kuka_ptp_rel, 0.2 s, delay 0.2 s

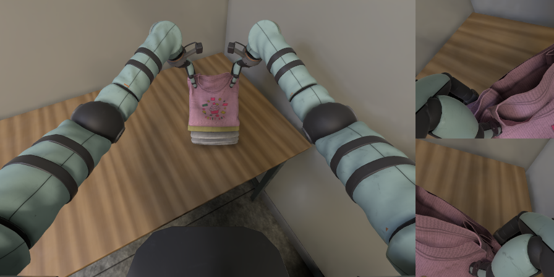R joints 69 15 -20 45 71 -95 58, 644 -85 152, -33 31 -89, 94 1 -34, 3, tips 12 33 103, 14 49 104, 4 48 104. L joints 70 11 -20 43 66 -94 63, 641 46 152, -32 -31 -89, -94 -2 35, 2, tips 14 -33 104, 17 -48 105, 3 -46 104. Torso joints 290. Base. Head 0 52. Camera 110 0 605, 55 0 -83, 0 -100 0

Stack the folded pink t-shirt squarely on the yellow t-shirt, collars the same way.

R: PTP_REL {A1 0.84, A2 -0.73, A3 -0.11, A4 -3.83, A5 -0.57, A6 2.50, A7 -2.55}
R: GRIP(0.0)
L: PTP_REL {A1 1.50, A2 -1.01, A3 -0.12, A4 -5.22, A5 -0.54, A6 2.87, A7 -2.37}
L: GRIP(0.0)
